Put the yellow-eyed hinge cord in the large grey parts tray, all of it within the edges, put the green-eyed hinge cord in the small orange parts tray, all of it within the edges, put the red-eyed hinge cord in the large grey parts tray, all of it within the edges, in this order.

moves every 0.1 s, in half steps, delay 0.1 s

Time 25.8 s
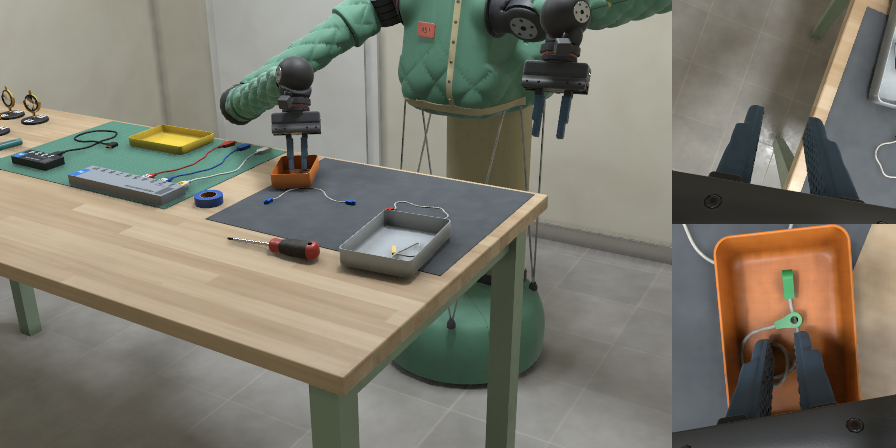C523 R470656699500591458400500501018e424649831 L588612604482590462410500543032e701554699

R498438502 L456526539500488500500
R497416505 L440540552500482500500
R488404514500502498500 L432548559500480500500e433468469
R474406525500506498503 L428548562500478500500e425470467
R455424543500510500500 L428550564502478500500e416470464
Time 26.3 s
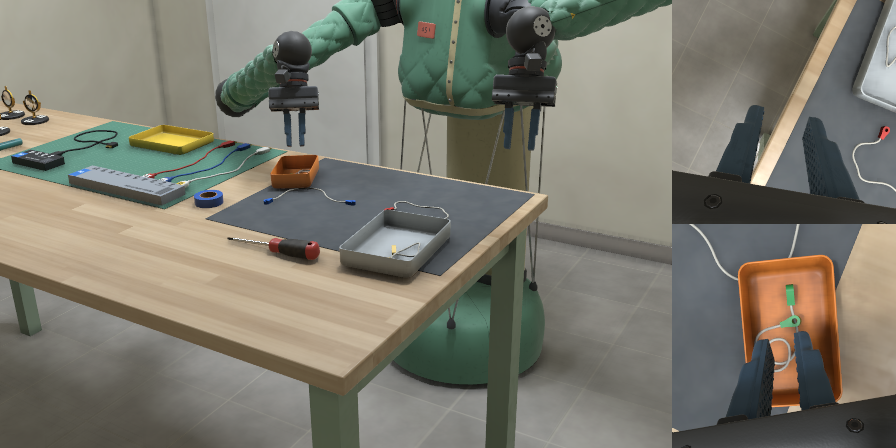C523 R469640700500591458400501501018e421641828 L575622614487591460405500531032e693548696

R438442560500514500506e475482539 L426550564502478500500e408468464
R427456570500518500500e473490554 L428552562500480500500e404474465
R427464570500518500500 L432556561500482500500
R425464571500518500500 L437560556502482500500
R427466568500518500505 L444556549502486500500
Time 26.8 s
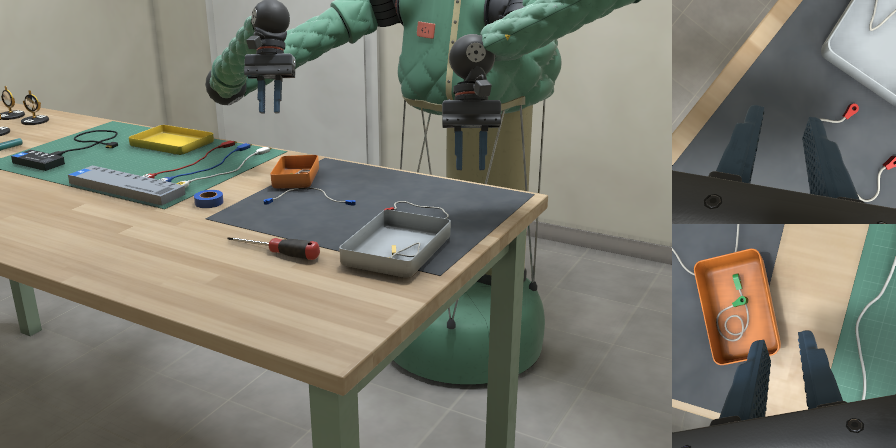C523 R452625715494590458401501515024e413635840 L556637630495591458401500512032e672540688

R429464568500518500500 L458542536500492500500
R427464570500518500500 L474528525500494502500
R431466568500516502500e468454571 L490510514
R436468562500516502503e470450569
R454474547500512500500 L500494502
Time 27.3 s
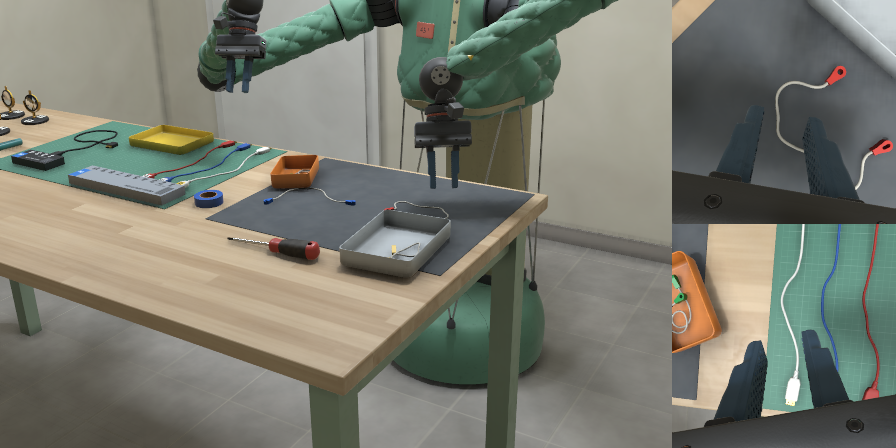C523 R433616733487590459405500531029e405628860 L546648638499591459400500503032e658539684

R469484530502508498500
R484494515
hold
hold
R501496504
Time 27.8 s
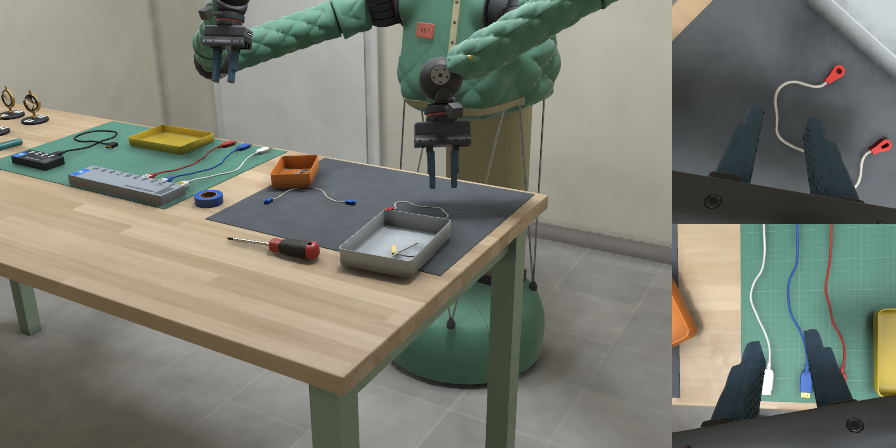C523 R425613740485591461407501537032e403624867 L546648638498591459400500503032e658539684

hold
L501496504
L499504504
L499516504500504498500
L501534504500506498500e479520486
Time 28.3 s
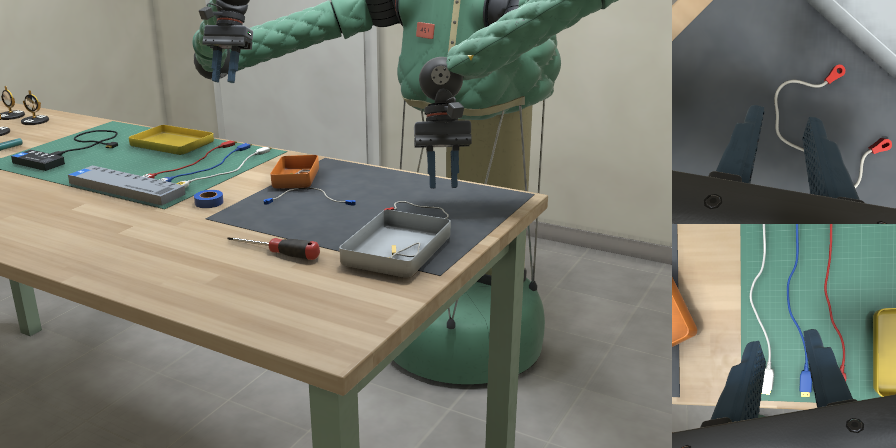C523 R425613740485591461407501537032e403624868 L546648639498591459400500503032e658539684

L501550506498506500500e476530482
L501550508498506500500e477526484
L501532506500504500500
L501514504
hold
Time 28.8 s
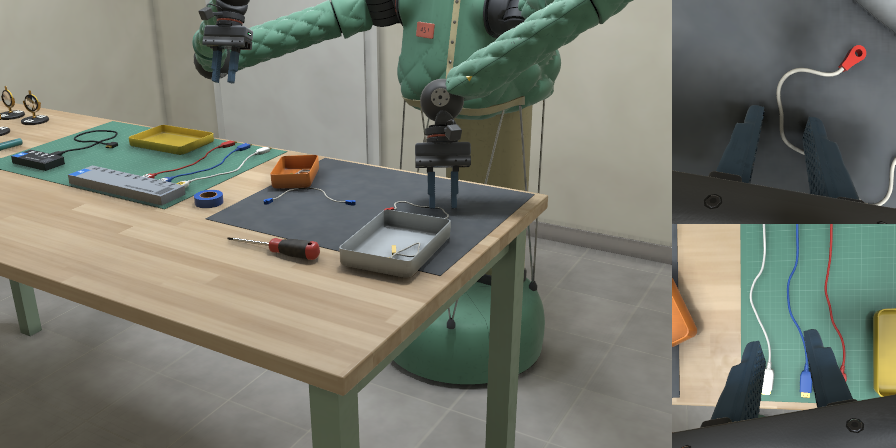C523 R425613740485591461407501537032e403624868 L546660639497591459400500508032e656544682

hold
R500498502 L500500502
L500500502500500500468
hold
hold
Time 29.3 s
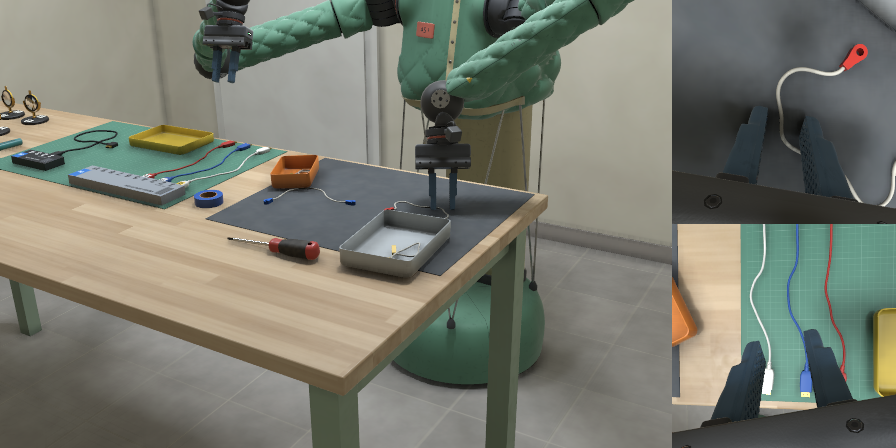C523 R425613740485591461407501537032e403624868 L546660639497591458400500508017e655544681

hold
hold
hold
hold
L498484502
L490462502
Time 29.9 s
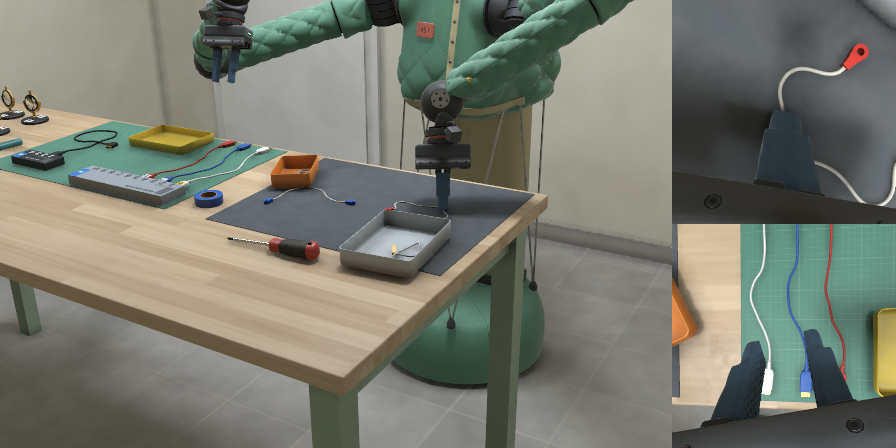C523 R425613740485591461407501537032e403624867 L546660639497591459400500508000e655544681

L471434499
L453416498e460472501
R499496504 L439410501
L433412500
L432410496
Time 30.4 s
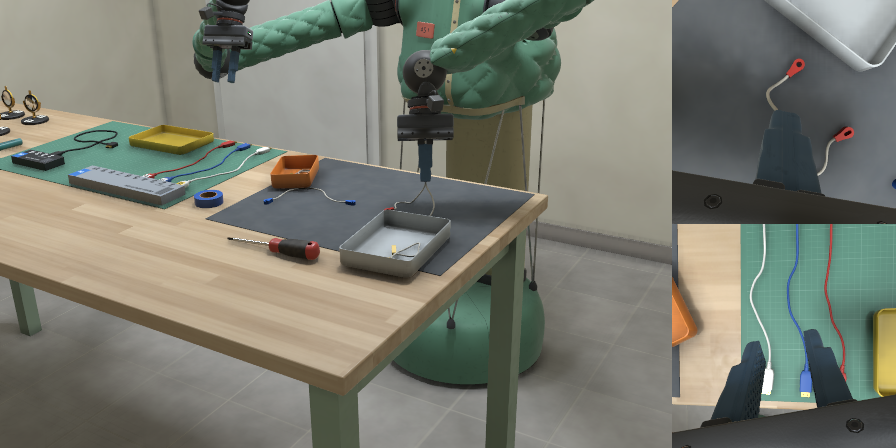C523 R425613740485591461407501537032e403623868 L535642639497591459400500508000e651537683

L440412497
L459416499e460478505
L478424500e476484504
R502496502 L491430494e485486505
L495430483500502500500e485486505
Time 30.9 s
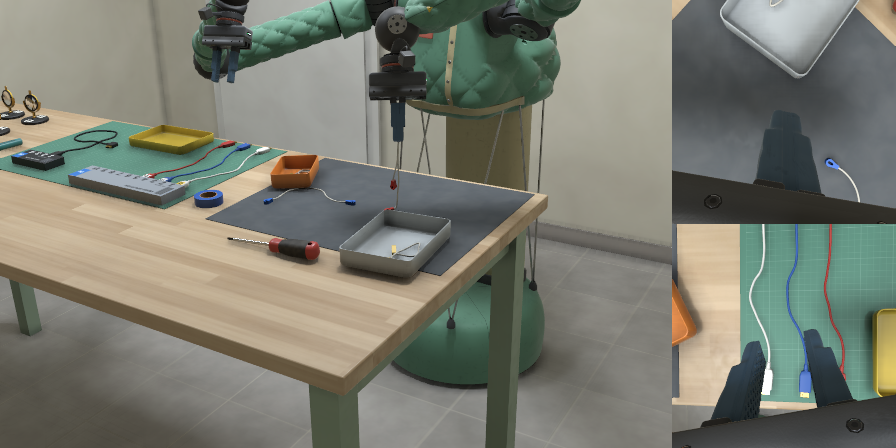C523 R425613740485591461407501537032e403623868 L523620638497591459400500508000e643528686

L494432465498504500500e482494501
L487432450498504500500e475498498
L482446434498506500500
L479462420496508501500
L477480407496508501500
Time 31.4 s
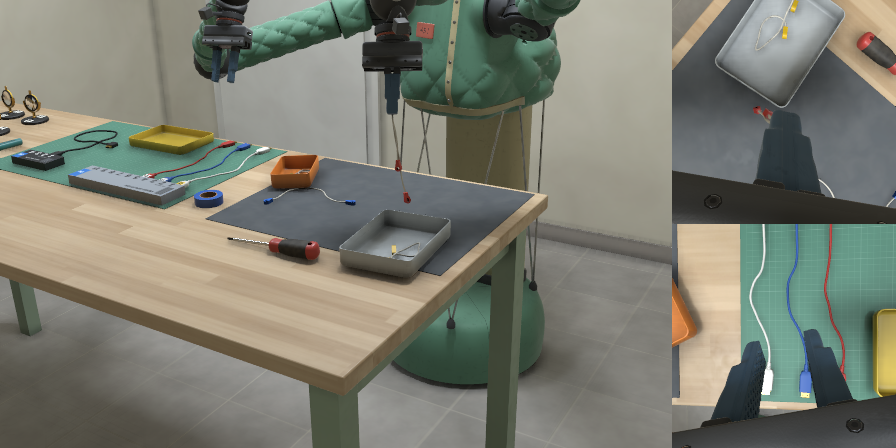C523 R425613740485591461407501537032e403624867 L520604624495591458401500513000e641524688

L475492397496508501500
L475496397496510501500
L477496398494510501500
L479496408494508501500
L482496422496506501500
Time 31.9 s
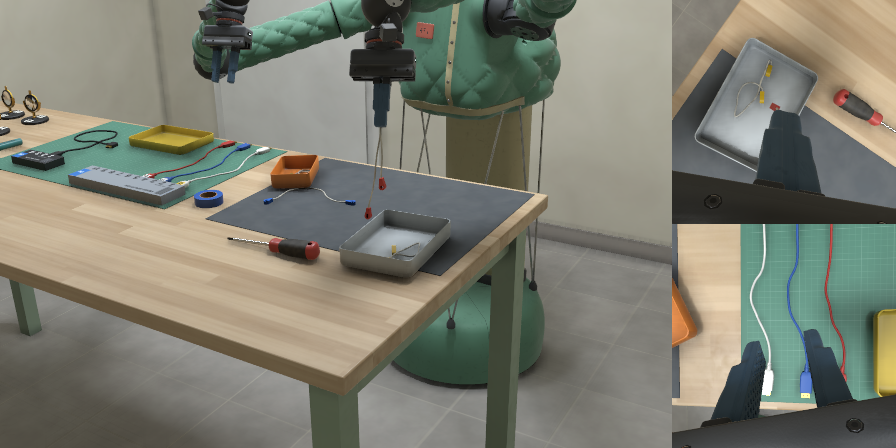C523 R425613740485591461407501537032e403624867 L513603596491589456402501521000e629530684

L485496440496506501500
L487496454496506501500
L492496469
L497496484
L499496496
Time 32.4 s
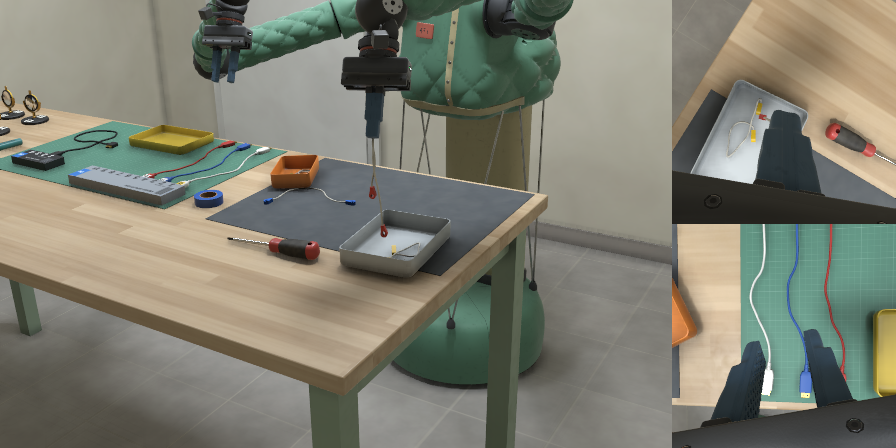C523 R425613740485591461407501537032e403623867 L509603582489589455403501525000e619536681

hold
hold
hold
hold
hold
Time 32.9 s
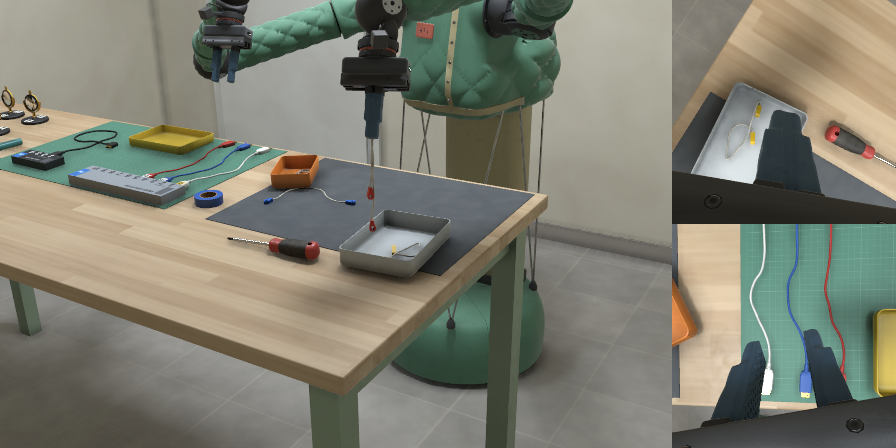C523 R425613740485591461407501537032e403623867 L509603582489589455403501525000e618536681

L502496502
hold
L502496502
hold
hold
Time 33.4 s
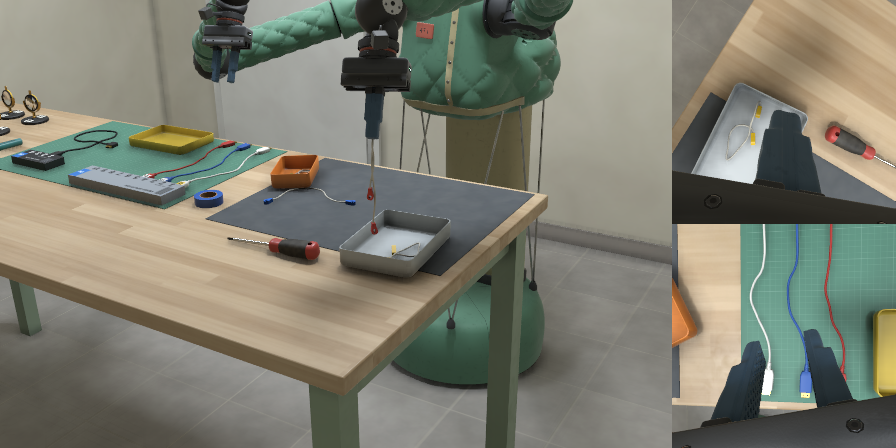C523 R425613740485591461407501537032e403623867 L509603581489589455403501525000e618537681

hold
hold
hold
hold
hold
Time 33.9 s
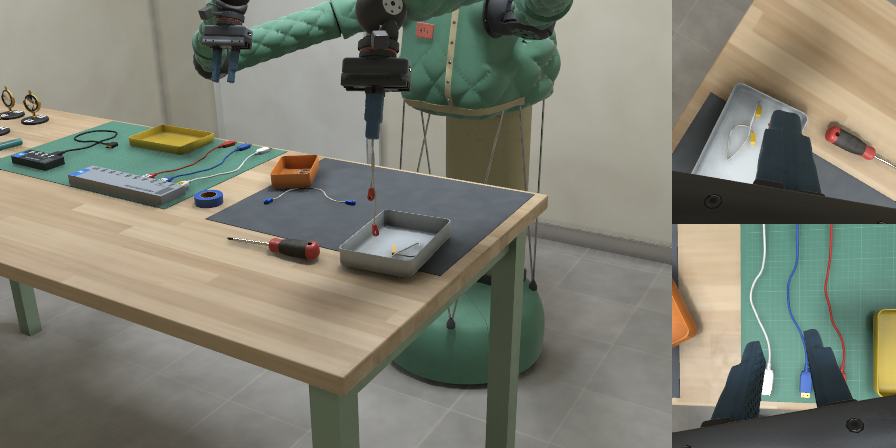C523 R425613740485591461407501537032e403623867 L509603581489589455403501525000e618537681

hold
hold
hold
hold
hold
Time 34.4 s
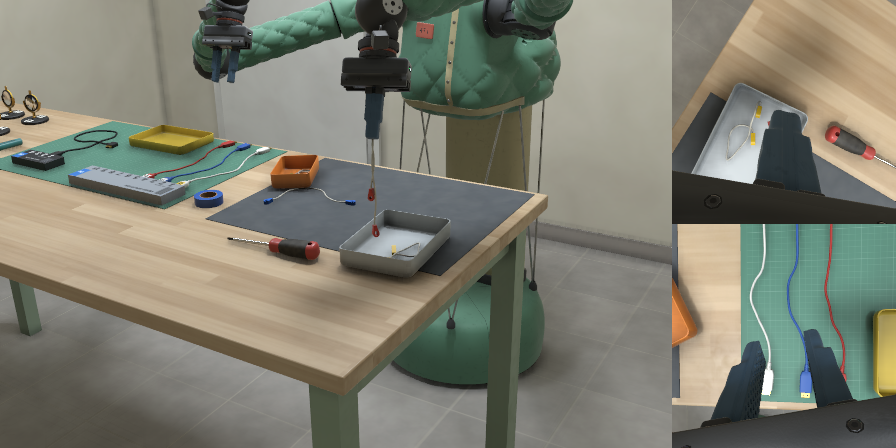C523 R425613740485591461407501537032e403623867 L509603581489589455403501525000e618537681

L503510504
L503526506
L509546515500502502500
L516556530
L526558542
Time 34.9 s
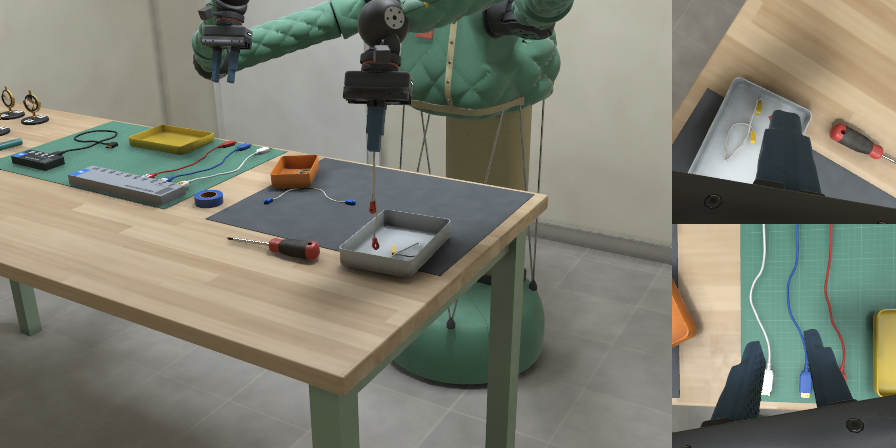C523 R425613740485591461407501537032e403623867 L510611583488589455403500526000e620538680

L528552552
L528558554e521524490
L525566550
L525578546
L522578541
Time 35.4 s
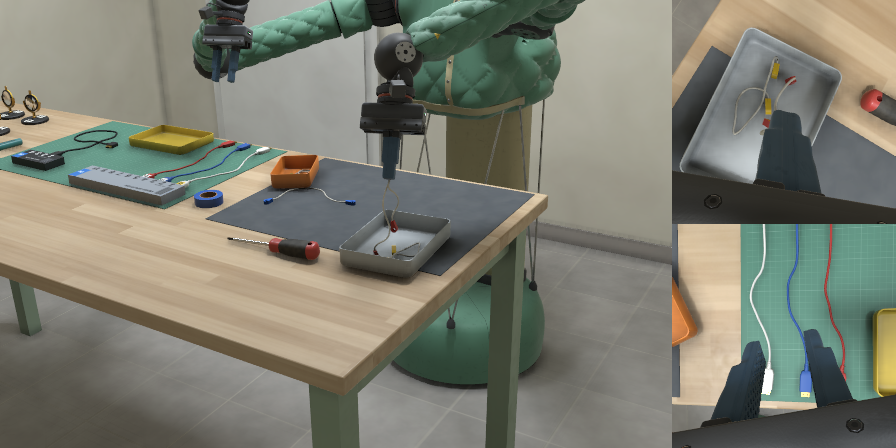C523 R425613740485591461407501537032e403623868 L517628596488588455403500526000e631540679

L516576532
L510576521
L504572511
R501498504 L500566502
L500552500
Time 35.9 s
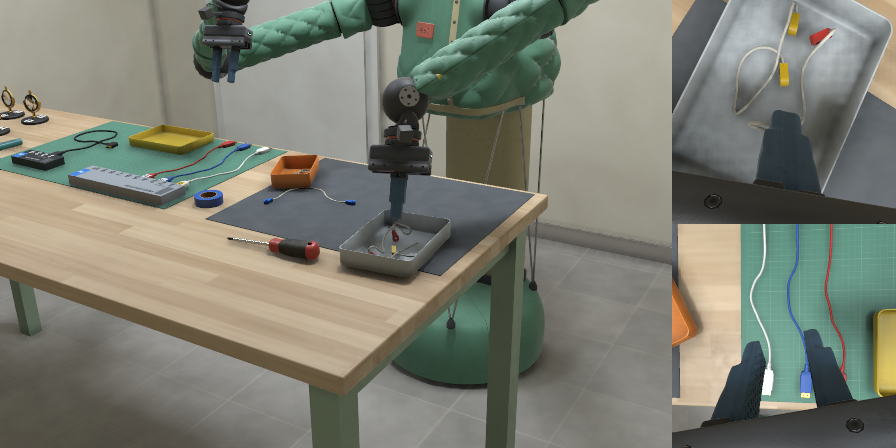C523 R425613740485591461407501537032e403623867 L520650601488589455403500526000e632546677

L502532502
L500512502e480526491
hold
R500496502
hold
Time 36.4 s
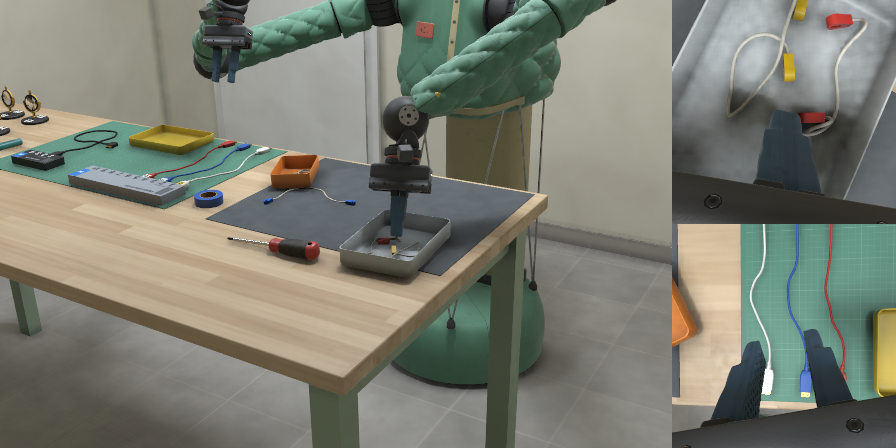C523 R425613740485591461407501537032e403623868 L520657601488589455403500526000e630551676

hold
hold
L503496504500500500517
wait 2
L500496502
hold
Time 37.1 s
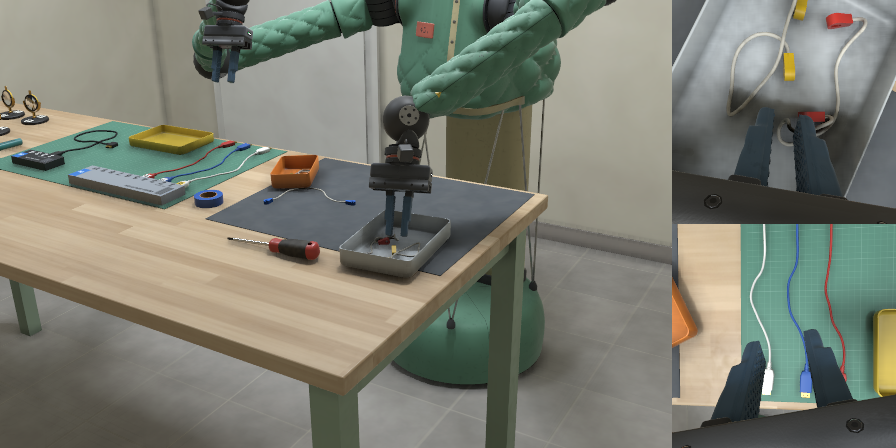C523 R425613740485591461407501537032e403623868 L520657601488589455403500526017e630550676

hold
L500488502
L500476502
L501454504
L503428506
L506408511500500500512
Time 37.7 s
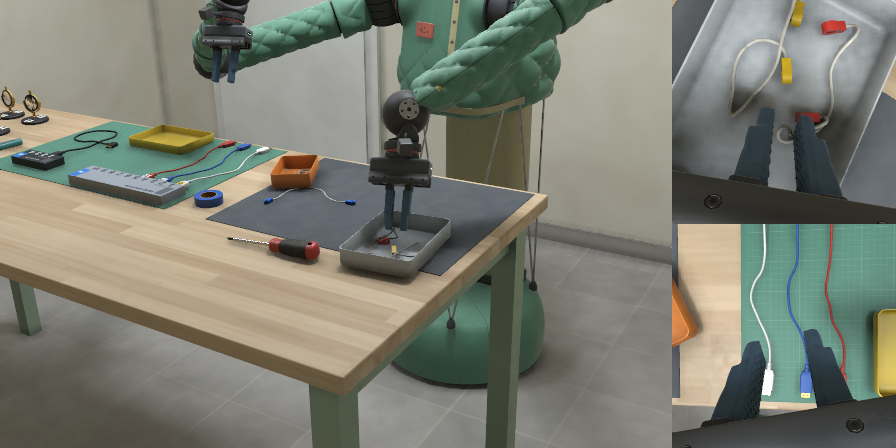C523 R425613740485591461407501537032e403623867 L520652601488589455403500526017e631548677

L510404523
L516404534500500500524e521472513
L520416541e525476512
L519434537500500500506e518482509
L513454526
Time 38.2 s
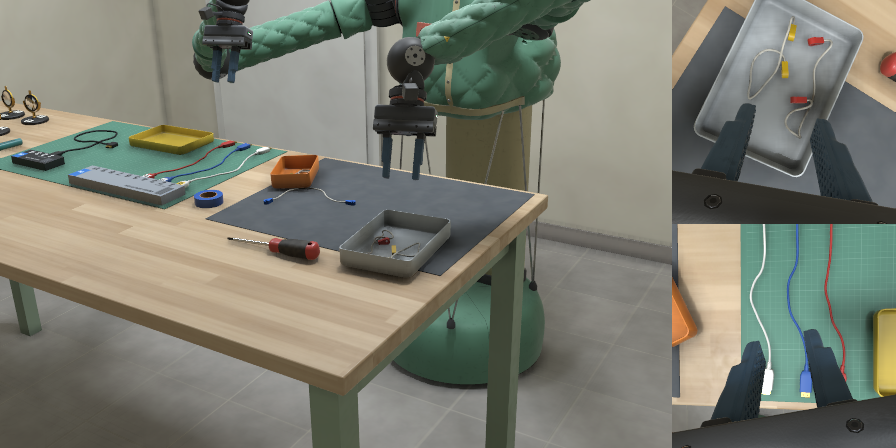C523 R425613740485591461407501537032e403623867 L523628608487589455403499526044e641538681

L507476515
L503488508
hold
hold
hold
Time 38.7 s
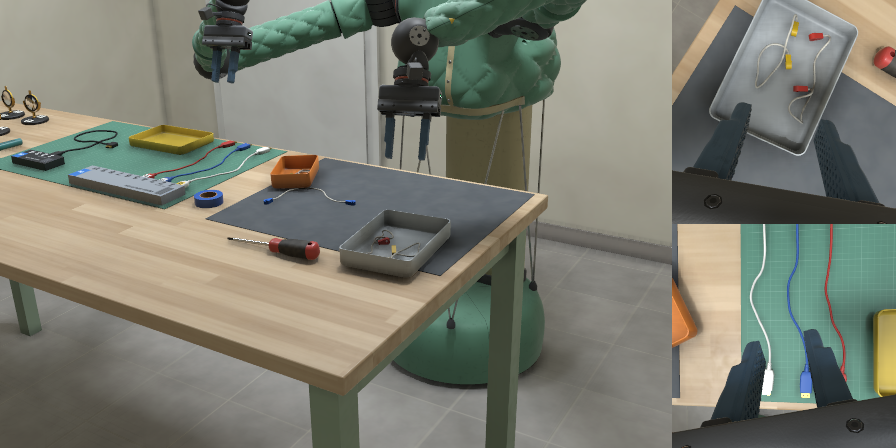C523 R425613740485591461407501537032e403623867 L525622611488589455403499526050e645535683

hold
hold
L499496504
hold
L498496502
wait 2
